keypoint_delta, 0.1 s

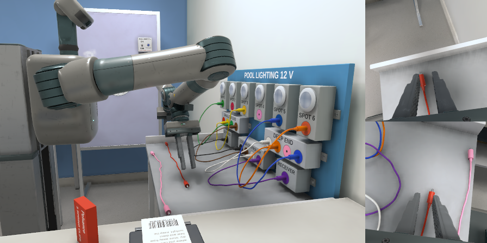R 20 319 856, 15 87 -47, -95 1 -30, 25. L -76 311 1361, -5 87 50, 99 -1 10, 26. Base. Camera 388, 0 18 98, 100 0 0

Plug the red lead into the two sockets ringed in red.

R500514486486500489483499499 L492521505485501502486500492
